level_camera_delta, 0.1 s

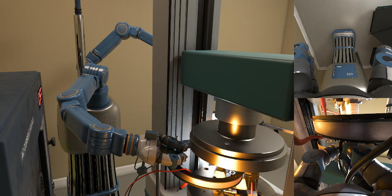R 89 299 569, 98 17 -3, 5 -13 99, 1, tips 0 -17 116, 15 7 119, -15 6 118. L 131 272 1498, 0 100 0, 36 0 -93, 115, tips 0 72 116, 15 -71 117, -15 -71 117. Camera 292, 0 25 97, 100 0 0

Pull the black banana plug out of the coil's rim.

R500500500500500500499t500512493i500493496m500494496 L500500500
